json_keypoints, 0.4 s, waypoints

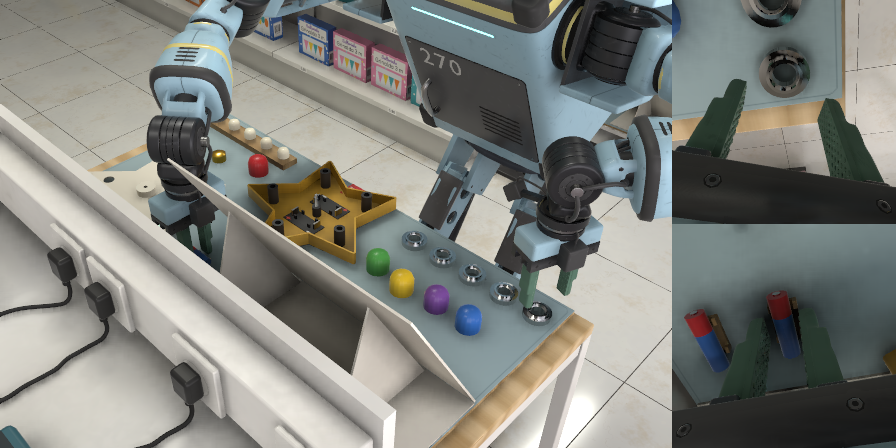R 643 -111 32, 0 1 -100, -100 0 0, 23. L 364 356 64, 0 1 -100, -93 38 0, 54. Base. Camera 1117 694 809, -55 -56 -62, -71 71 -1
{"right": {"points": [643.0, -113.1, 151.7, 664.4, -111.5, 31.6, 621.0, -111.5, 31.7]}, "left": {"points": [363.5, 355.3, 183.6, 329.6, 370.3, 63.6, 398.5, 342.1, 63.7]}, "base": [0.0, 0.0, 0.000]}

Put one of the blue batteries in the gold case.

{"right": {"points": [642.4, -112.7, 150.1, 656.1, -111.1, 30.1, 628.7, -111.1, 30.1]}, "left": {"points": [363.4, 355.4, 183.7, 329.5, 370.4, 63.7, 398.4, 342.2, 63.8]}, "base": [0.0, 0.1, 0.000]}
